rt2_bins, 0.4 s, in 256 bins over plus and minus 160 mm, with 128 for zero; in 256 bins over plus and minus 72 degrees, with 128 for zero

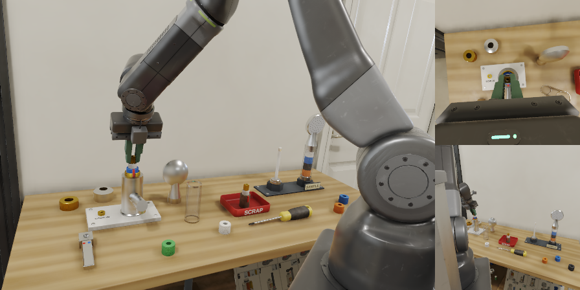R 638 -43 164, 34 -23 -91, -55 -83 0, 11. Base. Camera 91 495 415, 48 -84 -26, -85 -51 8

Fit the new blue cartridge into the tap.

0 128 128 127 128 128 127 167 128 128 128
